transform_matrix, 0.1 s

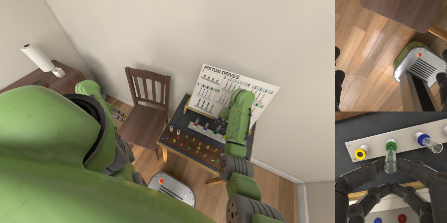R 566 -99 140, 0 0 -100, 20 98 0, 10, tips 19 -13 146, 18 13 146, -18 6 146, -18 -5 146. L 259 504 185, 0 0 -100, 51 -86 0, 126, tips 18 74 147, 18 -74 147, -18 -74 147, -18 74 147. Base. Camera 95 34 822, 49 26 -84, 47 -88 0
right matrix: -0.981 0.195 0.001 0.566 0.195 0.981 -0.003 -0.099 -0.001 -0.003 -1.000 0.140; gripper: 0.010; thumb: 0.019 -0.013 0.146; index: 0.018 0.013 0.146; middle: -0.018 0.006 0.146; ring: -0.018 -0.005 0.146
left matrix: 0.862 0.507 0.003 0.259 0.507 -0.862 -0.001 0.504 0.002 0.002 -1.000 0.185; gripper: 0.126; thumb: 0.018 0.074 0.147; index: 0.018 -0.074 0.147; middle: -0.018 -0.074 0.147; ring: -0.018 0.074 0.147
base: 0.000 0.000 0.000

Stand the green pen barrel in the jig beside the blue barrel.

right matrix: -0.981 0.195 0.002 0.567 0.195 0.981 -0.002 -0.099 -0.002 -0.002 -1.000 0.128; gripper: 0.000; thumb: 0.019 -0.001 0.141; index: 0.018 -0.002 0.139; middle: -0.018 -0.009 0.139; ring: -0.018 0.009 0.139
left matrix: 0.862 0.507 0.002 0.259 0.507 -0.862 -0.001 0.504 0.002 0.002 -1.000 0.185
